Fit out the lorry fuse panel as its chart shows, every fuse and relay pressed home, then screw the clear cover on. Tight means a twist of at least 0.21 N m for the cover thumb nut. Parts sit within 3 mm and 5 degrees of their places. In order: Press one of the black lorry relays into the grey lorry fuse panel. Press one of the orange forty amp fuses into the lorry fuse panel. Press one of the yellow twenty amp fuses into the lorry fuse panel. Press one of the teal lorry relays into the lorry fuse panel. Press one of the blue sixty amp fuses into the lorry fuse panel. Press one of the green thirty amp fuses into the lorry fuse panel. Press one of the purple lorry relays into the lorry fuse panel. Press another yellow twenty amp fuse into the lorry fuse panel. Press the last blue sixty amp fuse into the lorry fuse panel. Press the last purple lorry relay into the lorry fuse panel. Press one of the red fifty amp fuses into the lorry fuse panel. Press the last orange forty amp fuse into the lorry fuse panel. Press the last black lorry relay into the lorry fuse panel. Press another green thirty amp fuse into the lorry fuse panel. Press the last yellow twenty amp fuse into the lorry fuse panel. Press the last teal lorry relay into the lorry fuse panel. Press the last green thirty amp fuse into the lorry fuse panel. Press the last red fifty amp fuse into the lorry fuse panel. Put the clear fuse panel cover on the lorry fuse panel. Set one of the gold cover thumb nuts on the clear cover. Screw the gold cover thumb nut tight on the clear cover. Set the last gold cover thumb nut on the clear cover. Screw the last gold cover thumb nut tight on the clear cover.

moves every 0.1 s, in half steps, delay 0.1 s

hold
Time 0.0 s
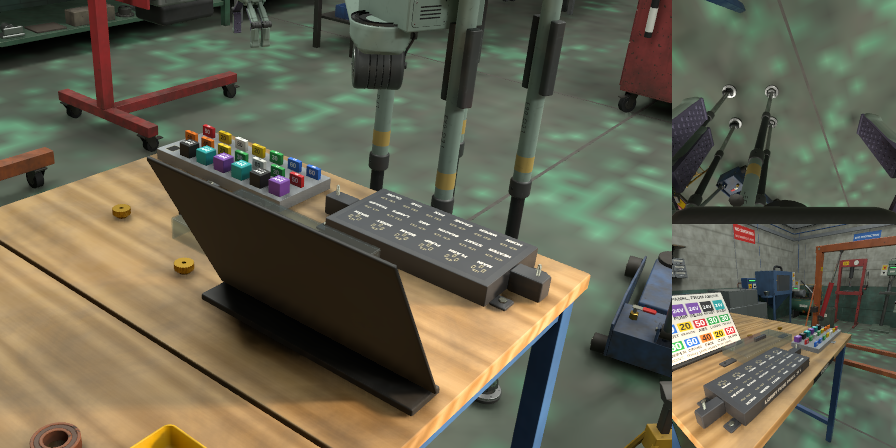C528 R455625710500600500452500588120e519594767

Re492510503
Re481526508
hold
hold
hold
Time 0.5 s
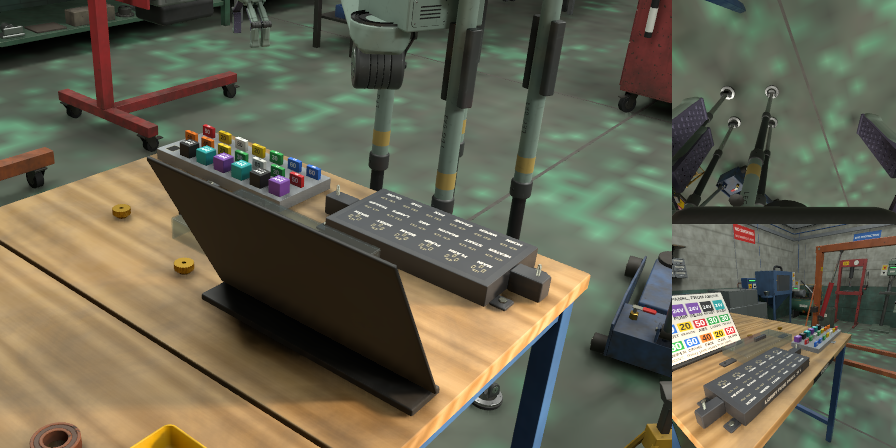C528 R455625710500600500452500588120e517597768

hold
B501502500
B502507500
B503513500
B504518500
B506523500
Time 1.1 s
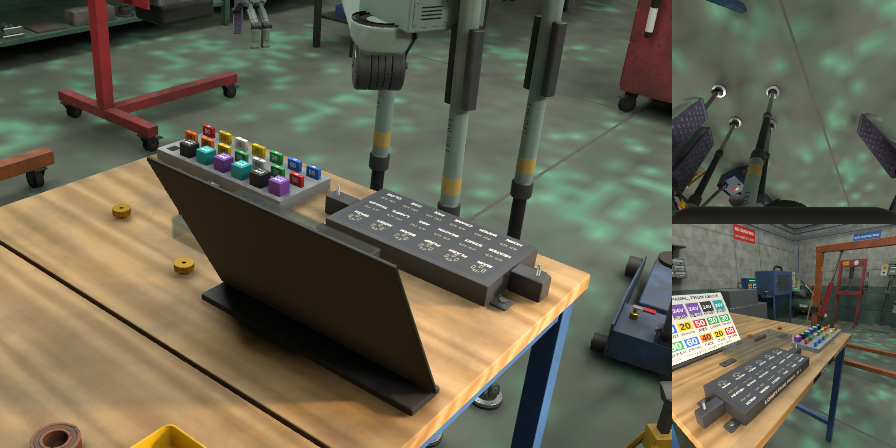C528 R456625706500600499452501588120e518597763

B507527500
B508531500
B509535500
B510537500
B510540500
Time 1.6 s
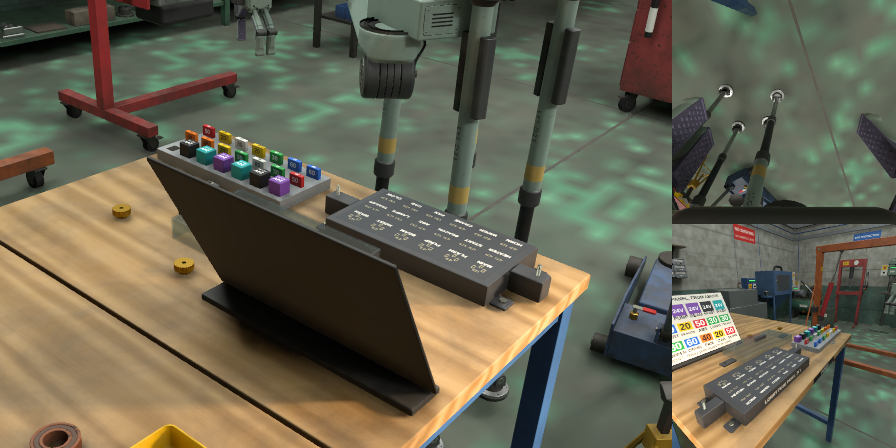C528 R461625690500600500452500588120e522597745

B510542500
B511542499
B511542499
B511542500
B510541500
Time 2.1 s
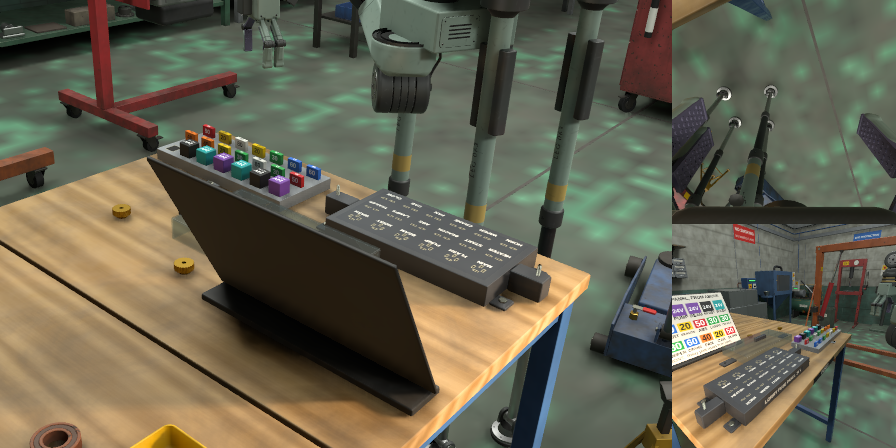C528 R466625667500600500452501588120e528597722

B509538500
B509537500
B509532500
B508529500
B506524500
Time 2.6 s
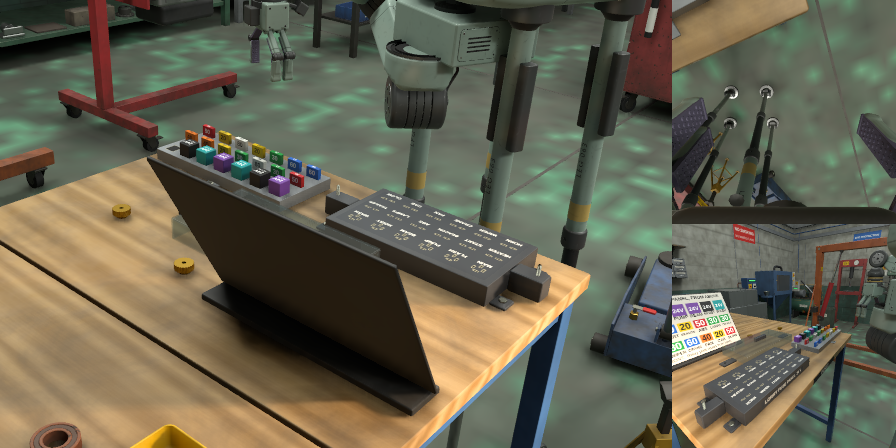C528 R472625647500600500452500588120e533597704

B505520500
B504515500
B502510500
B501504500
hold
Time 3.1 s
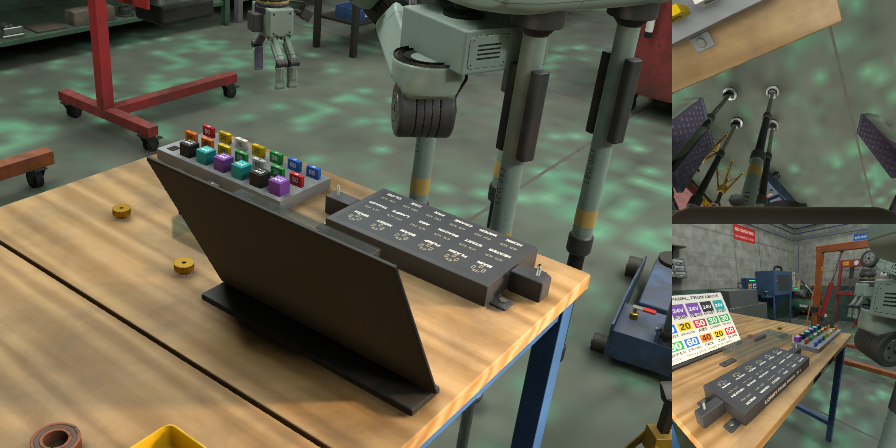C528 R474625638500600500452500588120e535597696

hold
hold
hold
R500494496500496500460e502490496
R499488488500488500460e501478492
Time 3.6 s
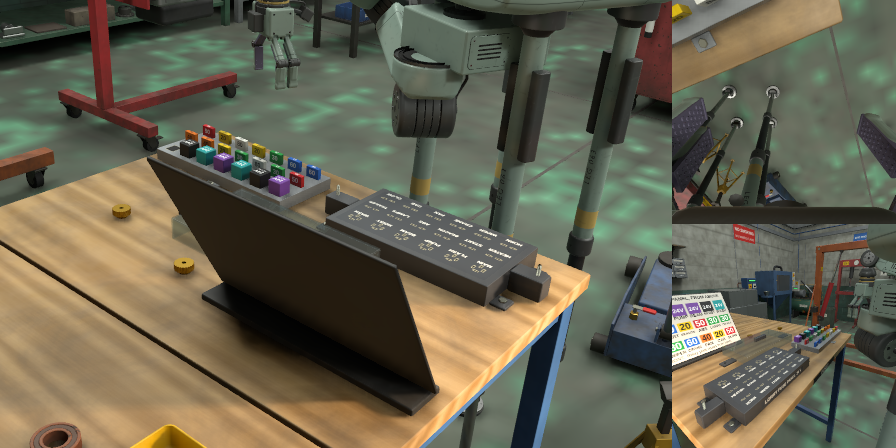C528 R474625639500600500451500587120e535596696

R498484478500478500460e497470488
R497486470500470500460e481480490
R495490464500466500460e467494491
R494492460500462500461e459502492
R497494462500462500500e457504492
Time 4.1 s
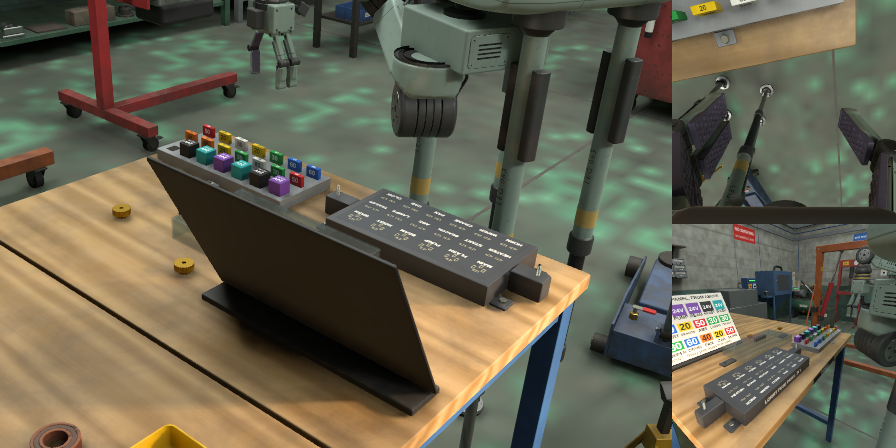C528 R473621631500600500431500573085e529592693

R497498462500464500500e457504492
R494500460500462500500e457504490
R495500462500462500500
R497500462498464500500
R497500462498462500500
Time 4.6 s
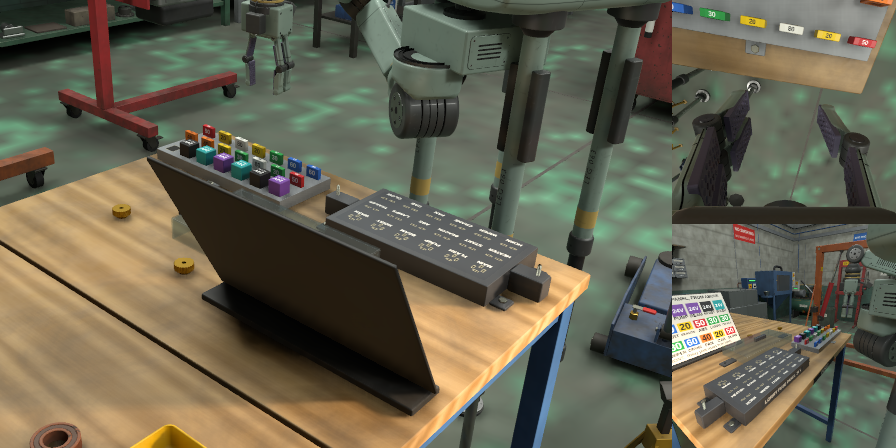C528 R472621621500600500410500544060e517594690

R497500462500462500500
R496500460500462500500e472486480
R495500462500464500500e488470481
R497500462500462500500e478480480
R497500462500464500500e464500481
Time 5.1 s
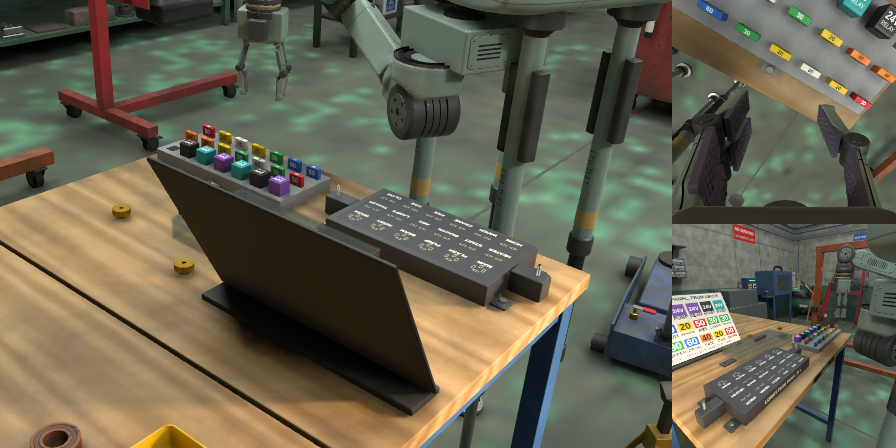C528 R471621610500600500401500510060e509591685

R494500460498462500500e458506478
R495500462498464500500
R497500462500462500500
R497500462500462500500
R495500462500462500500
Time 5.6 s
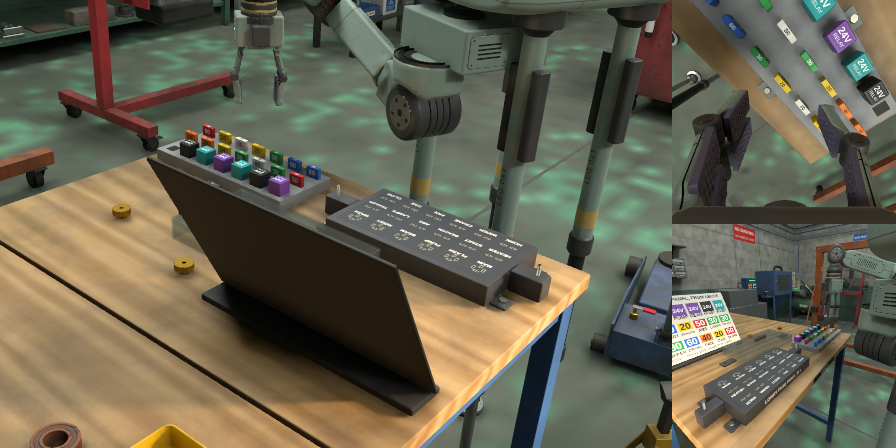C528 R470621600501600500403501474060e497593678

R495500462500464500500e463504473
R497500462500464502500e465502471
R497500462500462502500e473496472
R497500462500462500500e488480475
R497500466500466500500e488482477
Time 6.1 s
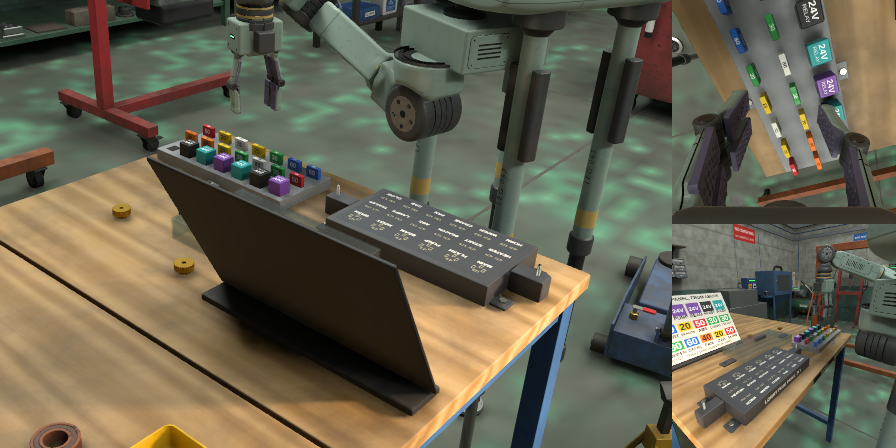C528 R469621589500600500418500442060e489592670

R497500468498470500500e480496478
R496502474498476500500
R496502480500482500500
R499500486500486500500
R499498492500492500500
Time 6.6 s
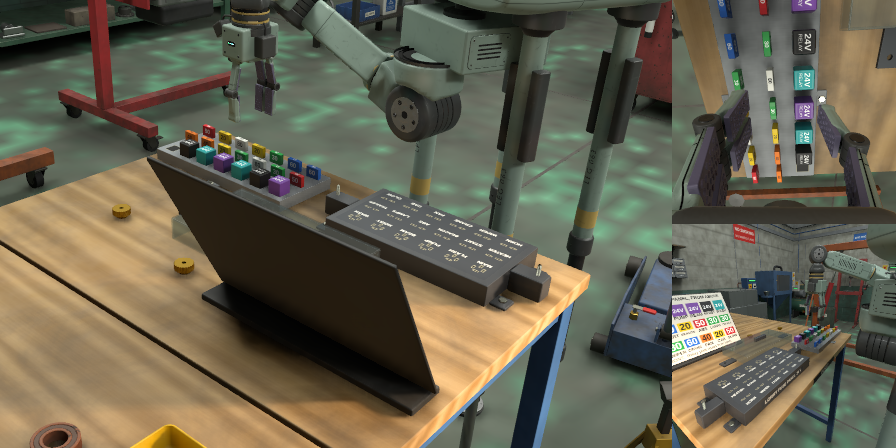C528 R468621583500600500433500425060e485591666

R500498496
hold
hold
hold
R505502491500500500479
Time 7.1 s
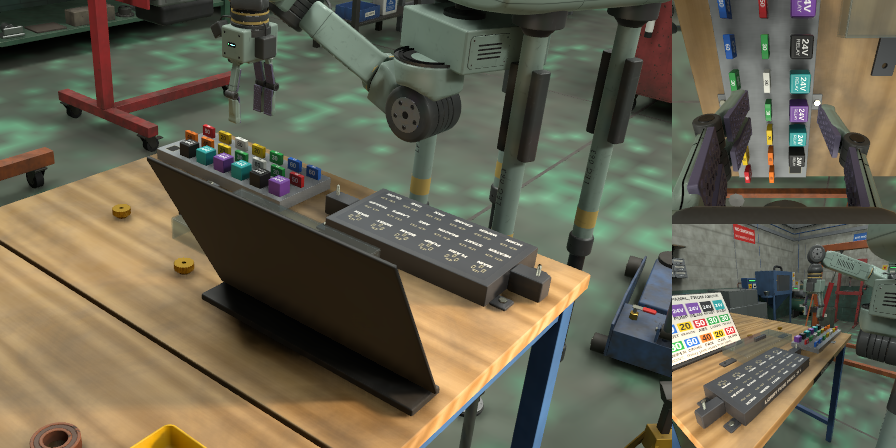C528 R468621581500600500436500423060e484592664

R512504479
R520516460e488490477
R523532450e483490469
R520548456e482502478
R513558471e485512487
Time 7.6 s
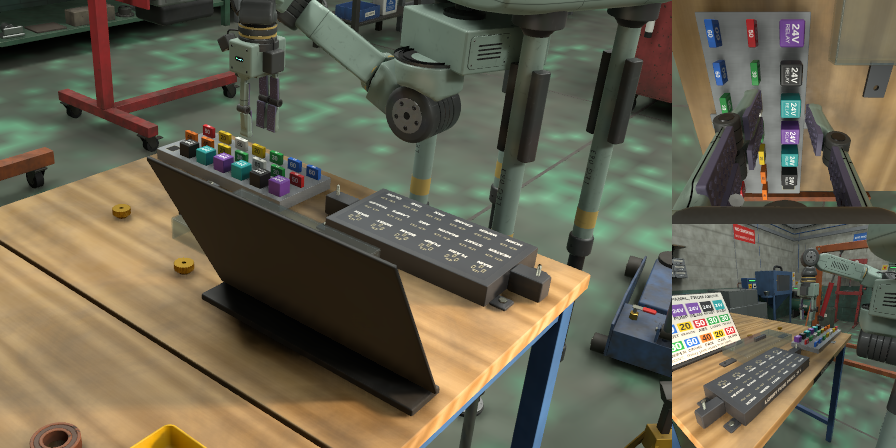C528 R473627572500600501436501423039e480590658

R509552485
R503542494
R502528498
R500518500
R500508500
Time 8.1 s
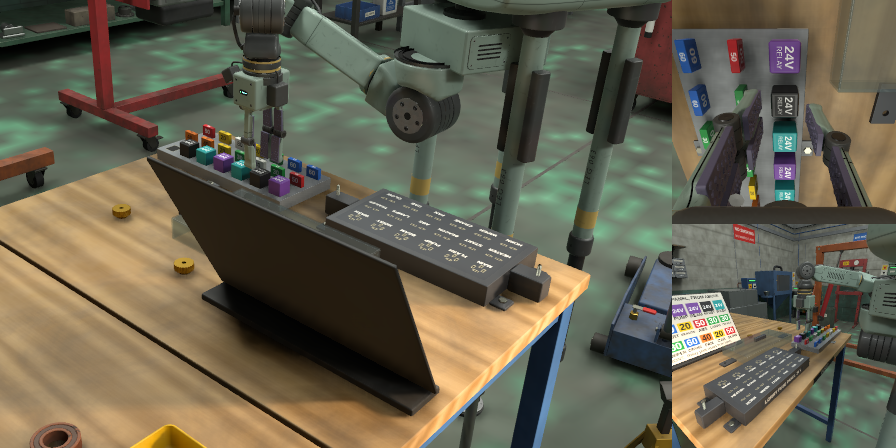C528 R474637570500600500436500423039e478594658

hold
hold
R500524500
R500546500e497516506
R498542500
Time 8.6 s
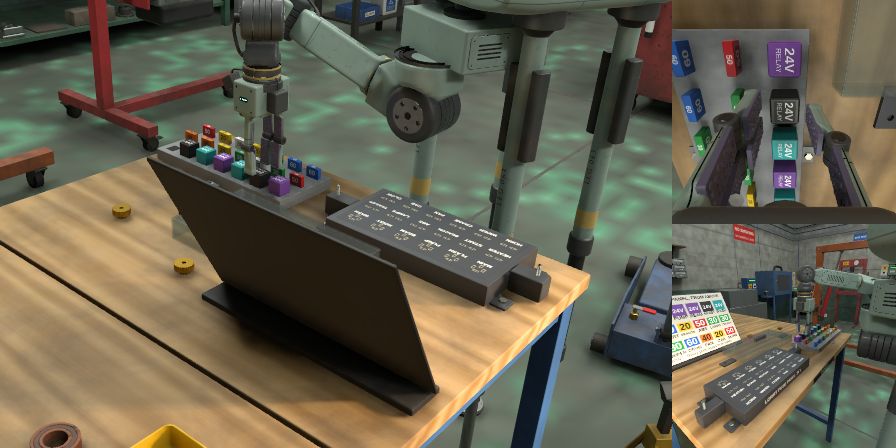C528 R474643570500600500436500423039e477596659

R500524500
R500510500
hold
hold
R500500500500500500461
hold
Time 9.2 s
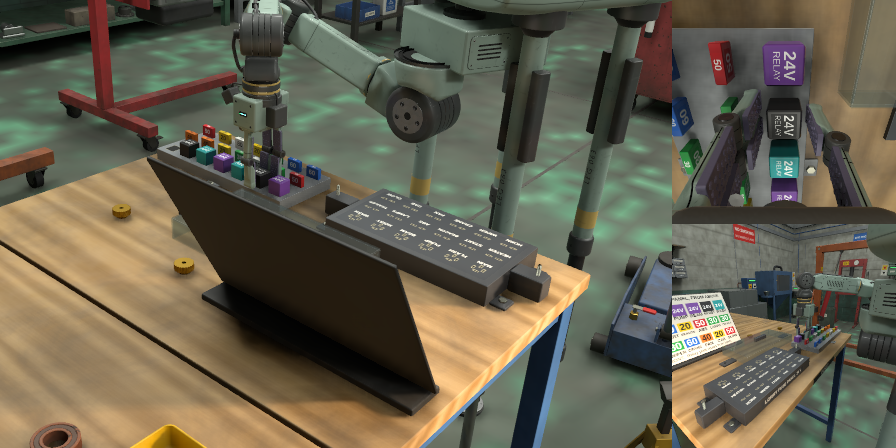C528 R474646570500600500436500423039e477598659

hold
hold
hold
hold
hold
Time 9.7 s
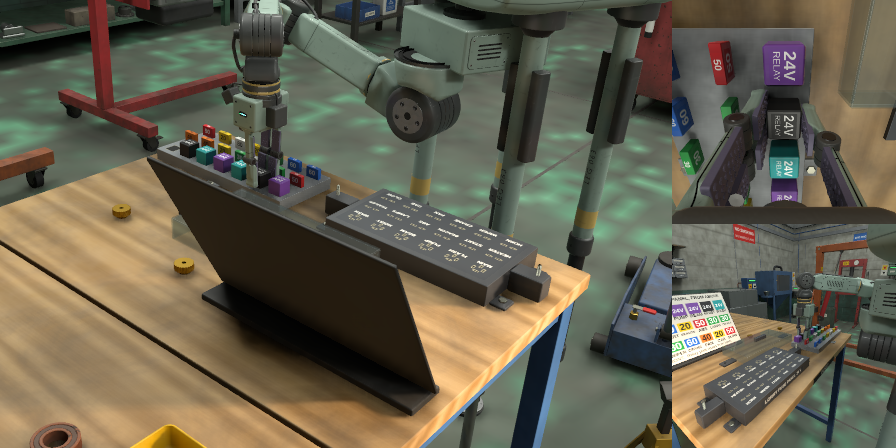C528 R474646570500600500436500423027e477598659

hold
R500496500
R500484500
R502466500
R508438495e507470491
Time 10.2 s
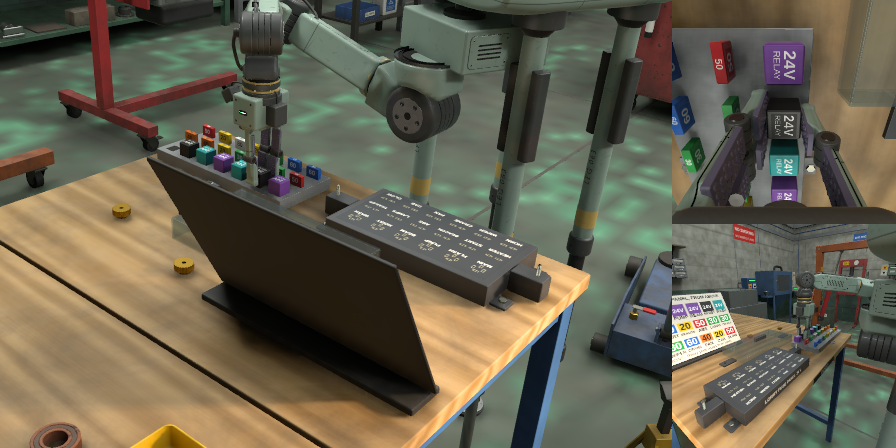C528 R474644570500600500436500423027e477596659

R519418488e510454483
R542416476e507448469
R565432462
R582458450500498500500e481476442
R591484445e471488430
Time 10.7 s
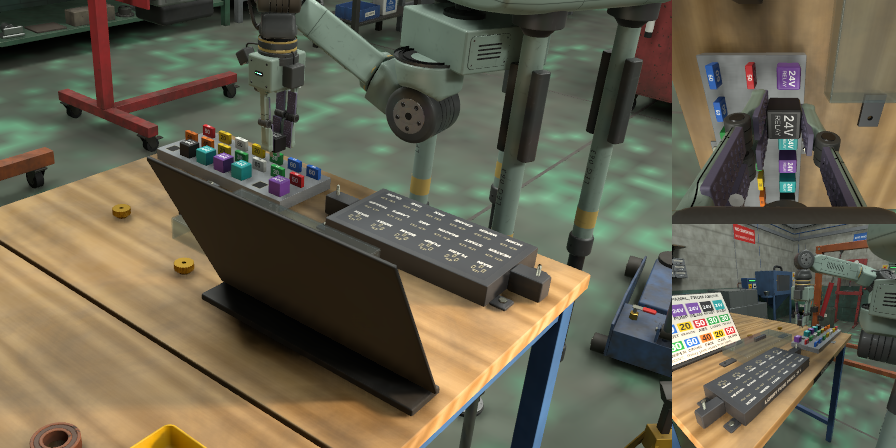C528 R485624563500600500436500423027e477585649

R593498443e467498421
R595502443e463504407
R595502443e469502400
R597502443e476502390
R595500443e483504383
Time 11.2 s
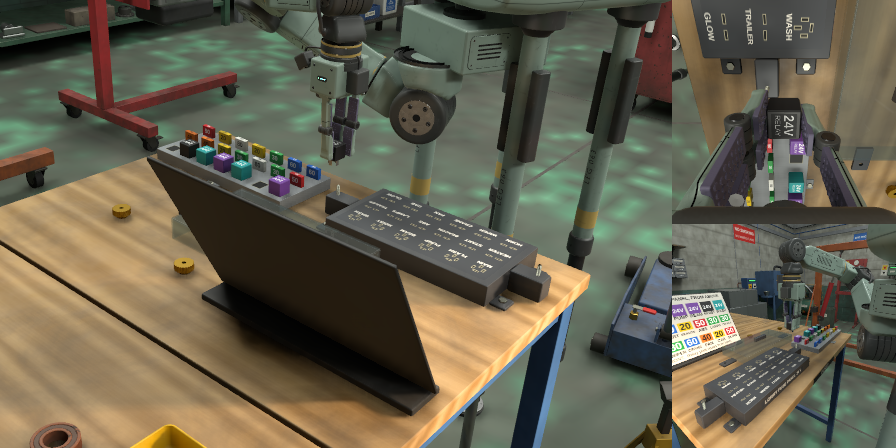C528 R511624548499600500437500423027e470584623

R593500443e493502380
R580502450e500506392
R565500462e506506413
R546500474e506504439
R529500483e502506462
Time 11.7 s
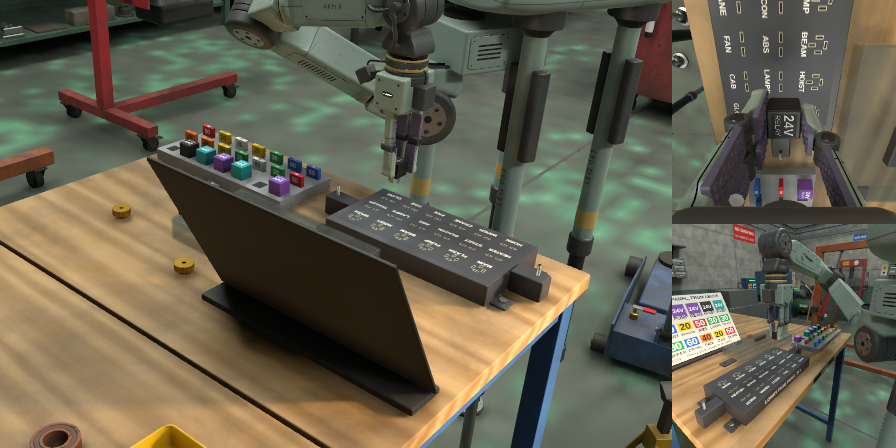C528 R532624536500600500437500423027e471584596

R513500491
hold
hold
hold
R505500491
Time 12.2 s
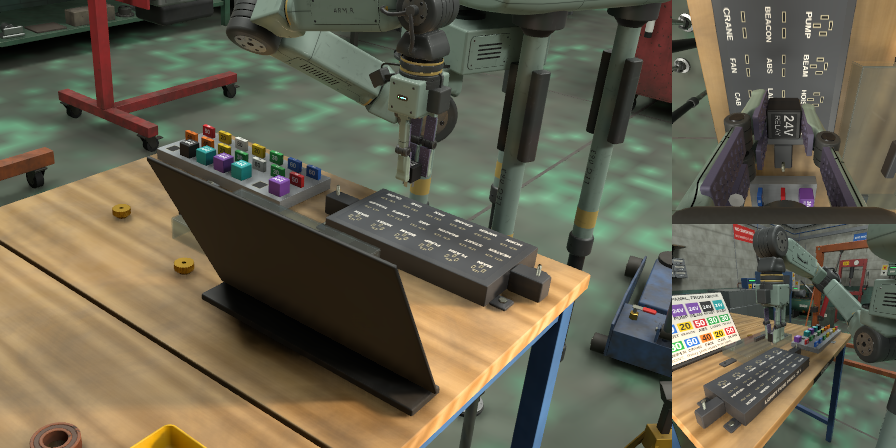C528 R535624534500600500437500423027e471585594

R514500479
R530500457e514510436
R540500438e522514414
R549502425e536498414
R553500423498500500500e545490420
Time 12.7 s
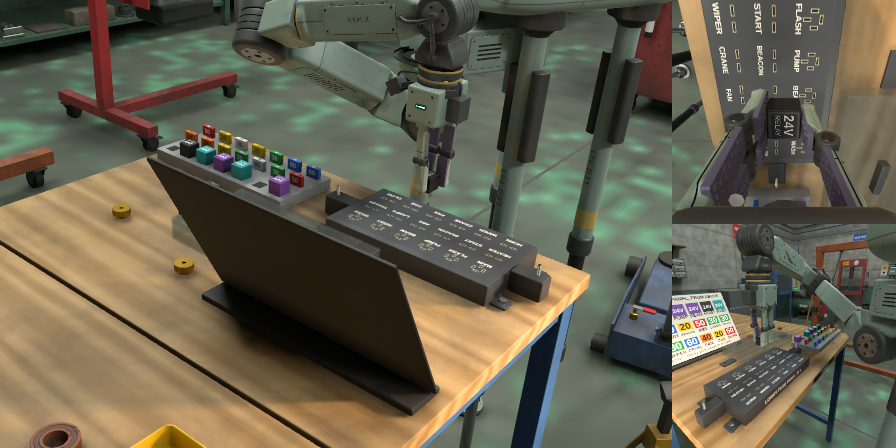C528 R544624521500600501437501423027e476585577

R557500420e546512409
R555504421e548518411
R548526427e544516430
R539544440
R527554461
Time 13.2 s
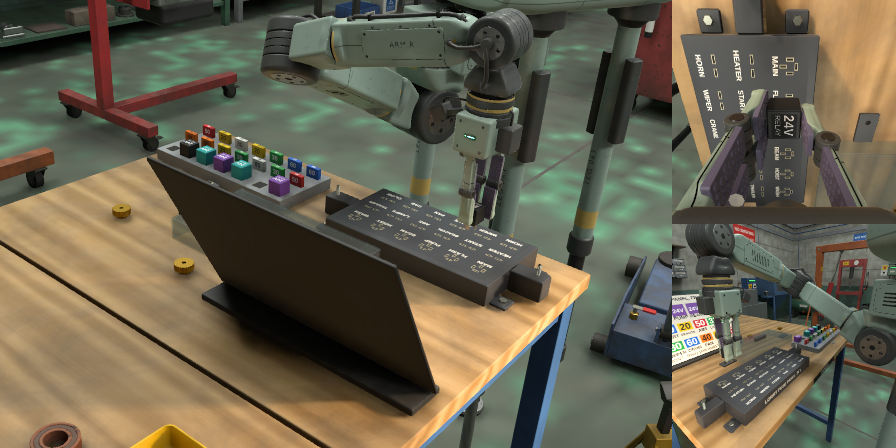C528 R557629502500600501437500423027e489589557

R512554479
R503540494
R500526500
R500512500
hold
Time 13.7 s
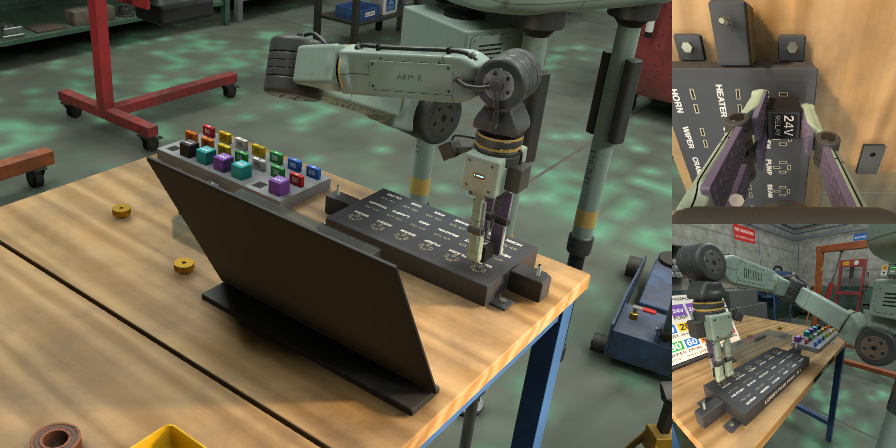C528 R559638499500600500437500423027e489594554

hold
R500502502
R500508502
R500518502e496502502
R500524500
R500516500
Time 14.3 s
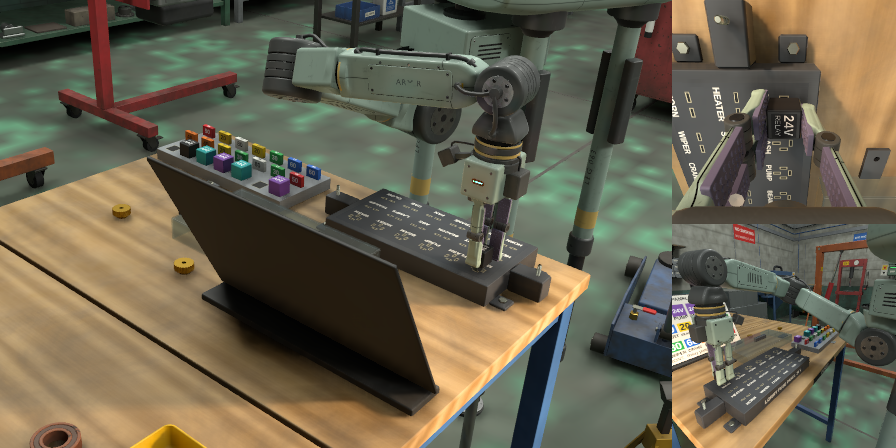C528 R559641499500600499437500423027e488594554

hold
hold
R500528500
R500542500
R498540500
hold
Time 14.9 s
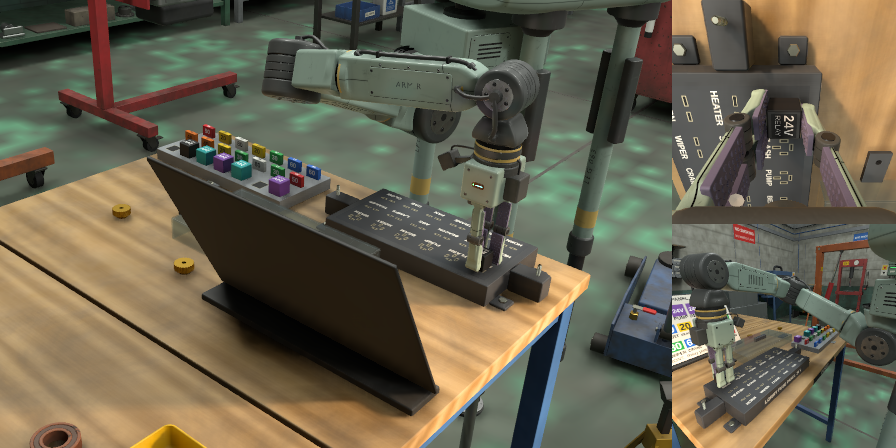C528 R559642500500600498437499423027e488595554

hold
R500514500
R500498500
R500496500
hold
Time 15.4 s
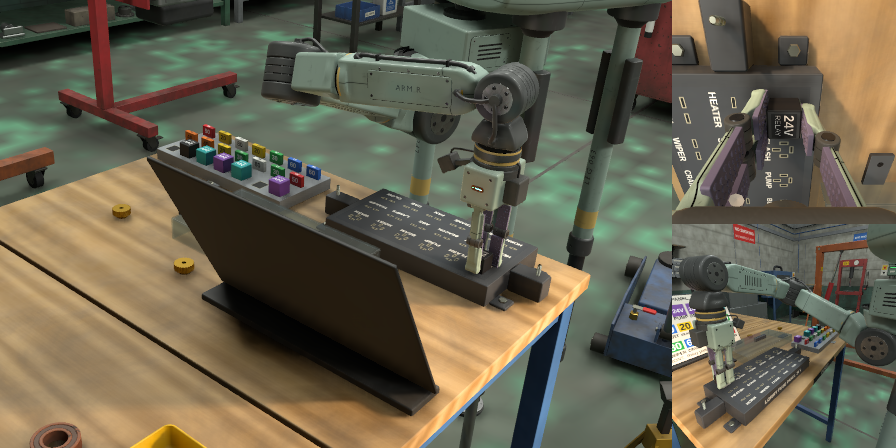C528 R559643499500600500437500423027e488596553

R500494500
hold
R500494500500500500512
hold
hold
hold
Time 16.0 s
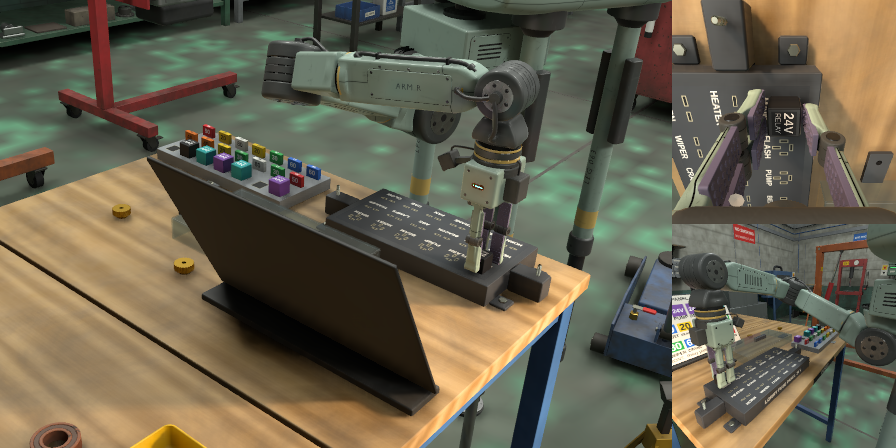C528 R559642499500600499437500423039e488595553

R498500500
R500486500e502488504
R496472504e503480510
R478460522
R454456544
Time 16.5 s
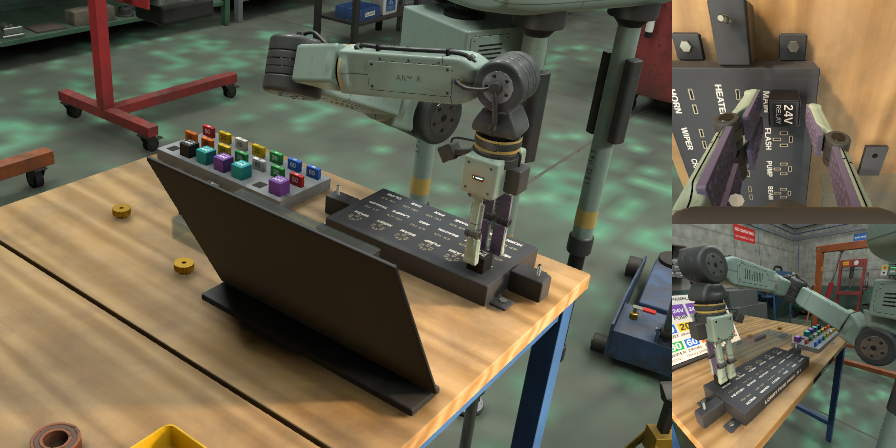C528 R557636501500600499437500423039e487592556

R437470562
R426486571e441504580
R423498575e440510588
R421500578502500500482e442520592
R421502578e448526593
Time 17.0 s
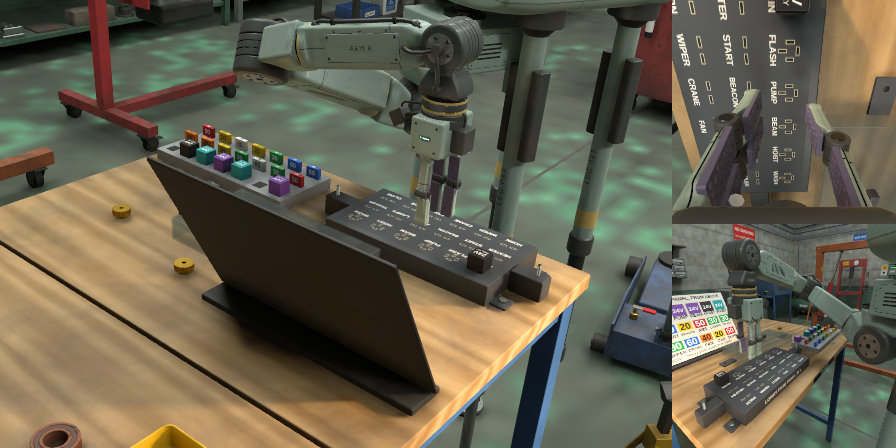C528 R538632520500600499437499423039e472594578

R421502578e455524601
R419500580e467504620
R421500580e478500627
R421502578e490494631
R423502575e497502625
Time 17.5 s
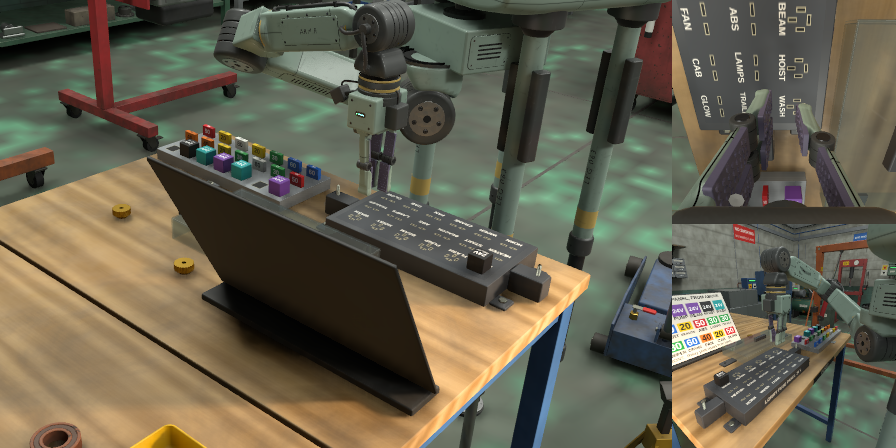C528 R516632540501600499437500423021e463597610

R421500578e508502630
R423500575e522496629
R423500575e534492625
R421500578e543494621
R423500575e542506605
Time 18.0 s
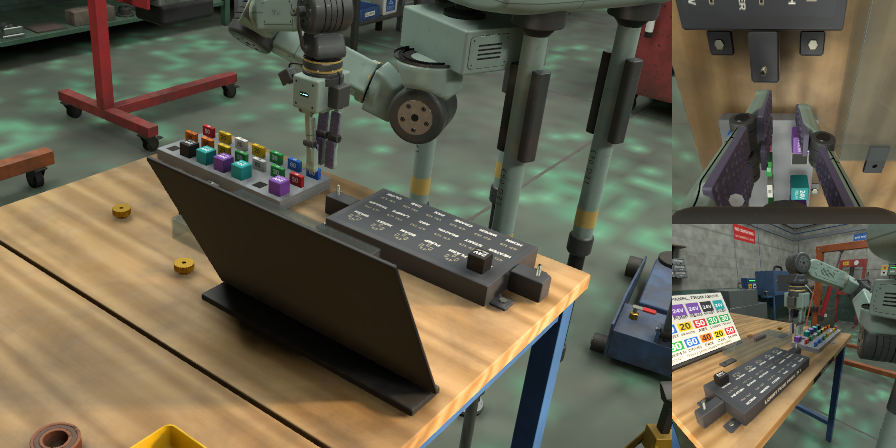C528 R497632559501600499437500423021e467597638

R421500576e547504596
R421500576e556494589
R423500575e555496577
R421500576e557494569
R423500575e551496556
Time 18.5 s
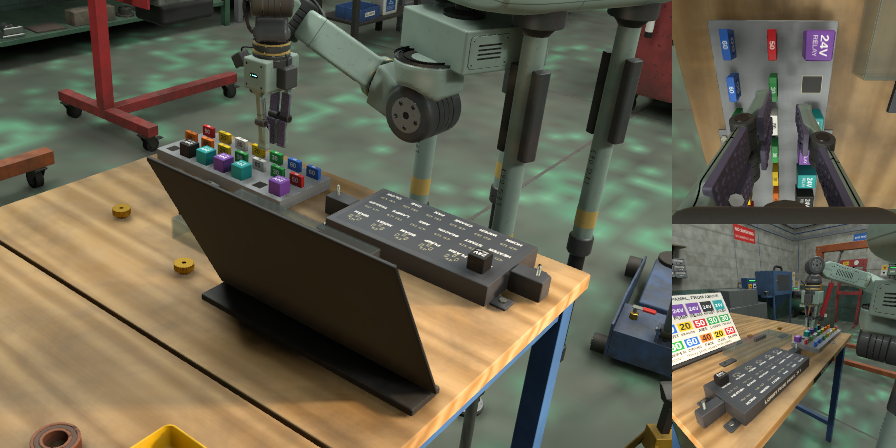C528 R473632582501600499437500423021e484597668

R424500573e540506544
R423502575e542494536
R422504573e535496531
R424508571e522510524
R437522560e516514519
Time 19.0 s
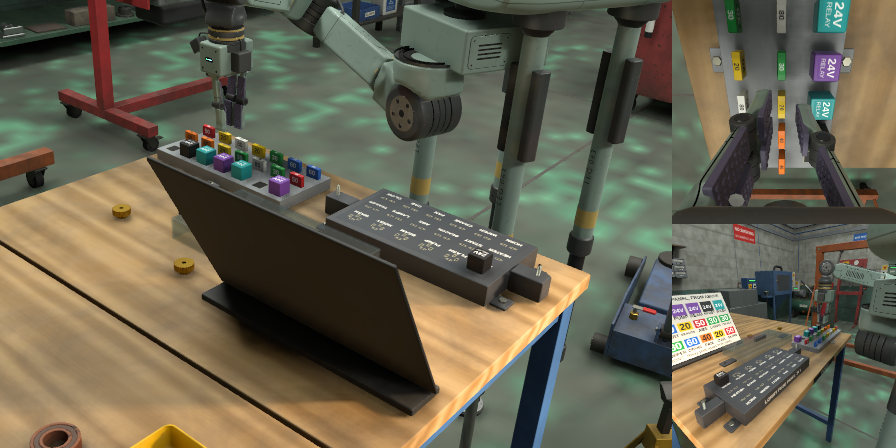C528 R452633602501600499437500423021e493598678

R452532545e519496514
R474530522e515492509
R491524507
R500514498
R500504498500500502500
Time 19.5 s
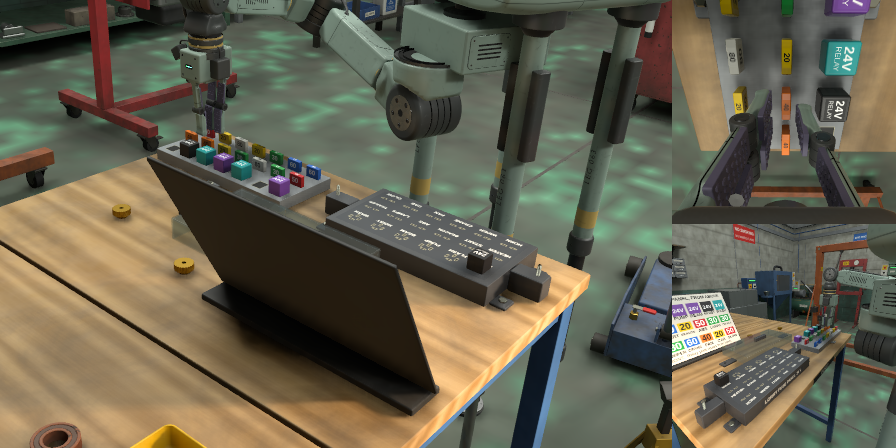C528 R446640608501600500437500423021e496599680

hold
hold
R500516498
R500532498
R500534498
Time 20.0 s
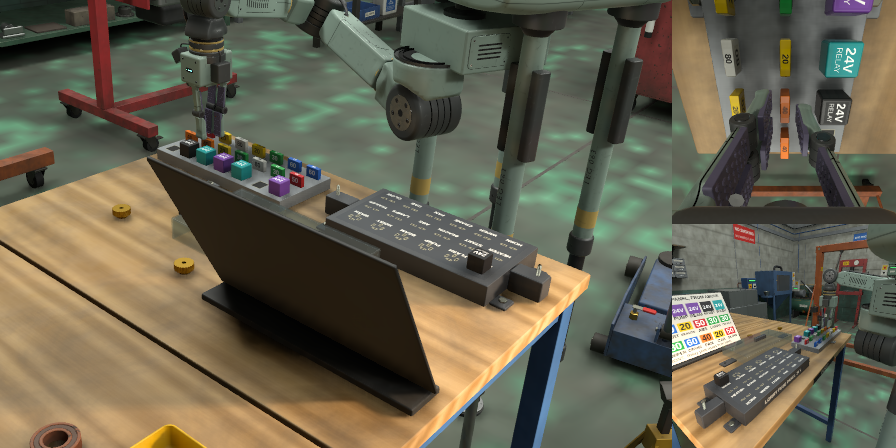C528 R446643608500600500437500423021e496601681

R500522500
R500510500
hold
hold
R500500500500500500479
hold
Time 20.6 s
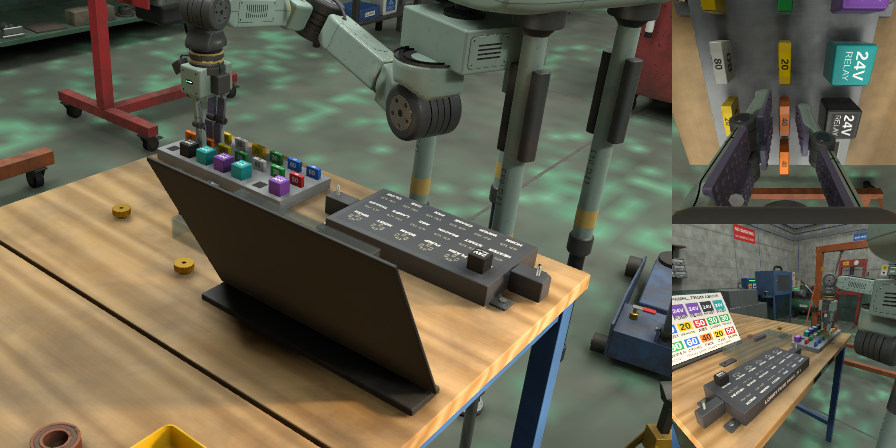C528 R446646608500600500437500423021e495603681

hold
hold
hold
hold
hold
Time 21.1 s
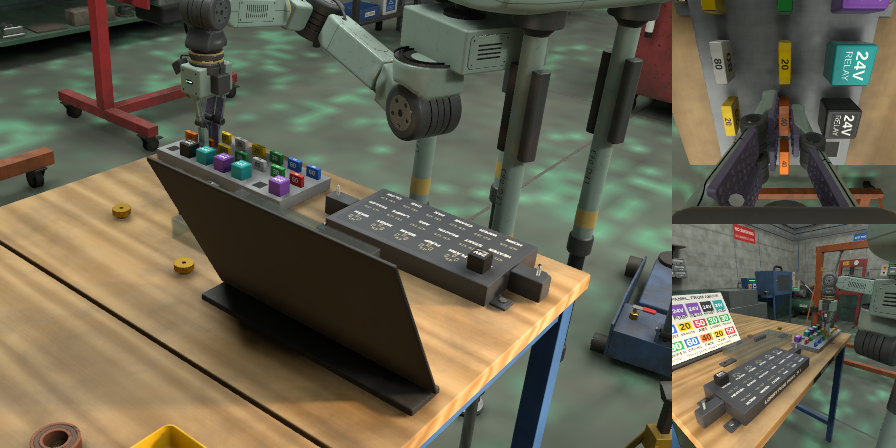C528 R446646608500600500437500423008e495603681

hold
hold
hold
R500496500
R500486500e504486498
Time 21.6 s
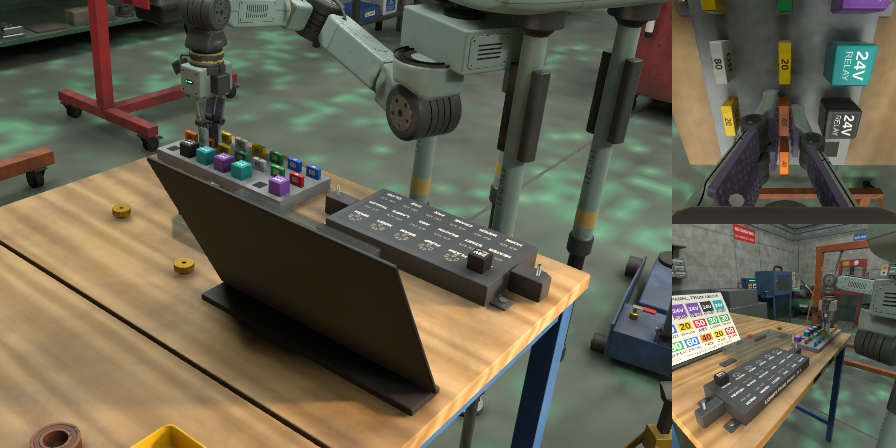C528 R446646608500600500437500423008e495603681

R502470498e503478494
R511444491e503470490
R522428482e503460484
R545434464e502458482
R563454446e500462480
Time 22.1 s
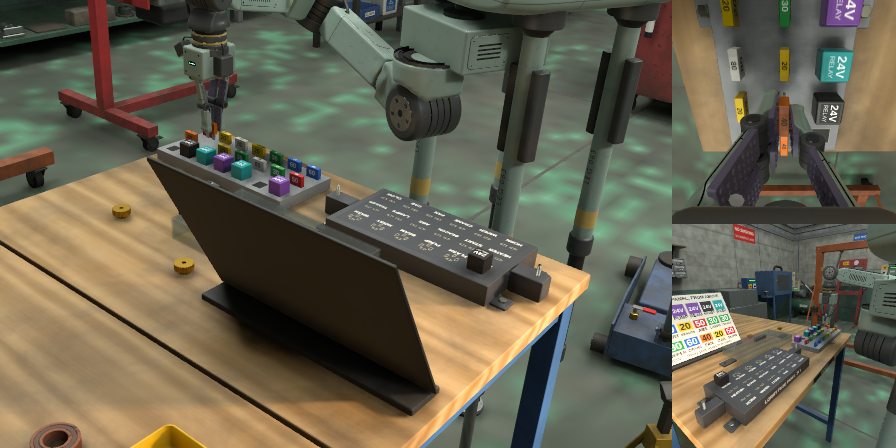C528 R449633605500600500436499423008e497594678

R575476437e496468480
R580492432e480490478
R582500432e465504471
R580502432e471492469
R580502432e479474464
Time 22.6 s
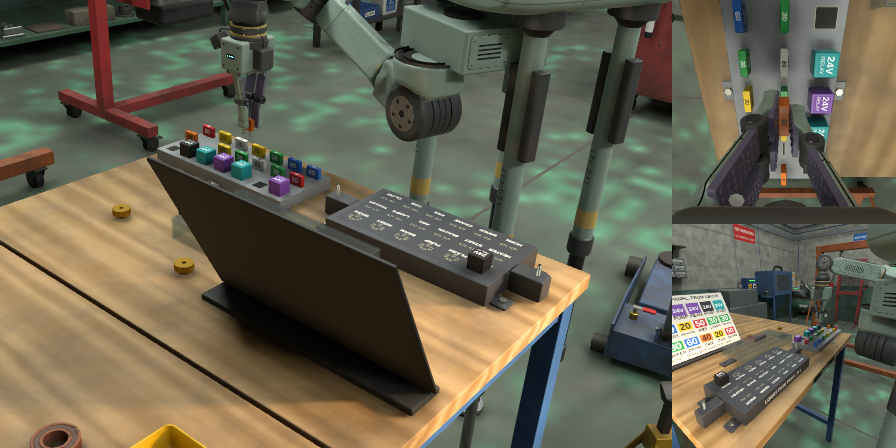C528 R470628587499600500437500423008e492589671

R582502430e468482455
R580502430e453498444
R580502432e441506431
R582500432e438506419
R580500430e443502409
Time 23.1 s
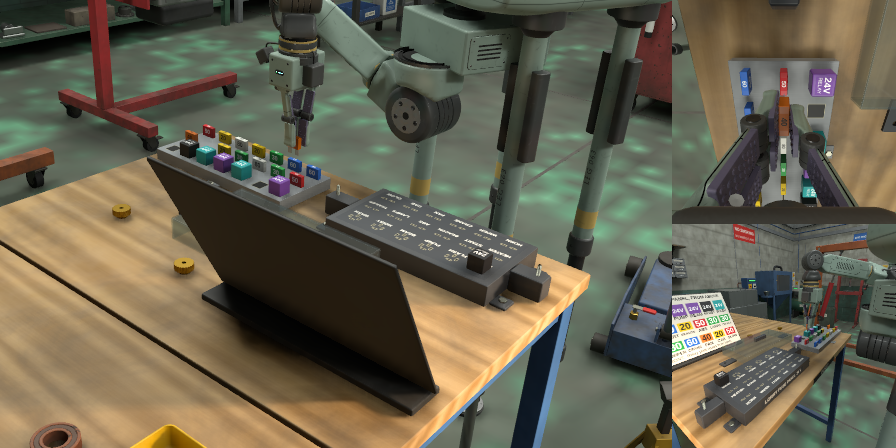C528 R493629569499600500437500423008e480586654

R582502430e448500398
R582500430e453500388
R580500432e457510377
R582500432e468508370
R580500432e482506369
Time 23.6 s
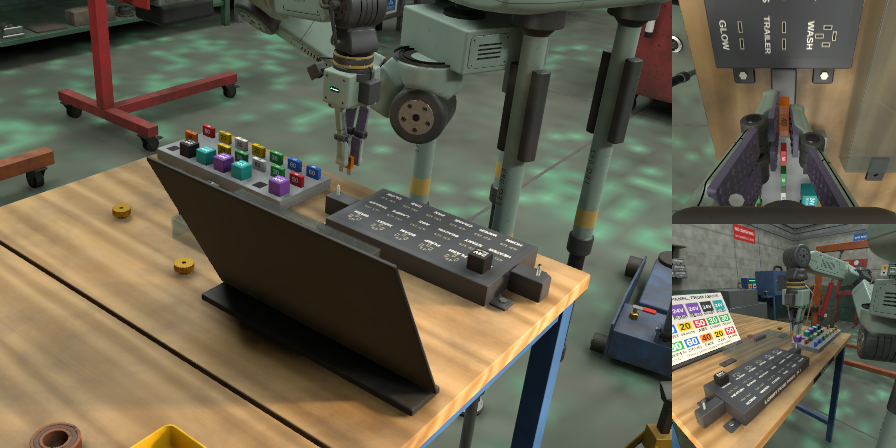C528 R515629551499600500437500423008e468586622

R580500432e494506368
R582500430e506500371
R580500430e519500376
R582500430e529502377
R582502430e535508380
